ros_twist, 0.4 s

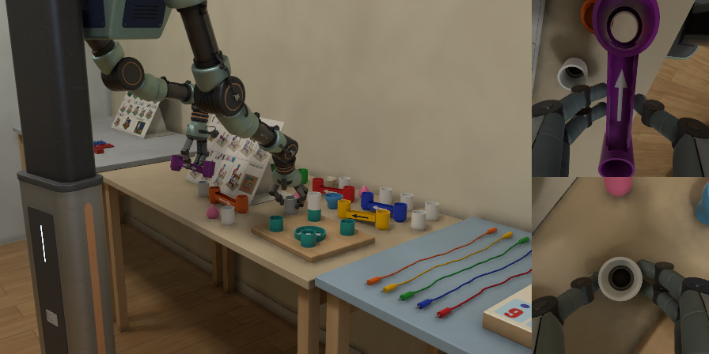R 566 -167 40, 46 20 -86, 40 -91 0, 32, tips 0 -26 145, 12 24 146, -12 24 146. L 484 182 125, -25 2 -97, -96 -10 25, 22, tips 0 20 145, 12 -20 146, -12 -20 146. Base. Camera -765 -1117 566, 76 60 -26, 62 -79 -1

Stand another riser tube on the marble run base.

right_twist: {linear: {x: 0.001, y: 0.001, z: 0.068}, angular: {x: 0.00, y: 0.00, z: 0.00}}
right_gripper: {position: 0.017}
right_thumb: {thumb_x: 0.000, thumb_y: 0.000, thumb_z: 0.000}
right_index: {index_x: 0.000, index_y: 0.000, index_z: 0.000}
right_middle: {middle_x: 0.000, middle_y: -0.003, middle_z: 0.000}
left_twist: {linear: {x: 0.001, y: 0.000, z: 0.002}, angular: {x: 0.00, y: 0.00, z: 0.00}}
left_gripper: {position: 0.007}
left_thumb: {thumb_x: 0.000, thumb_y: 0.000, thumb_z: 0.000}
left_index: {index_x: 0.000, index_y: 0.000, index_z: 0.000}
left_middle: {middle_x: 0.000, middle_y: 0.000, middle_z: 0.000}
cmd_vel: {linear: {x: 0.000, y: 0.000}, angular: {z: 0.000}}
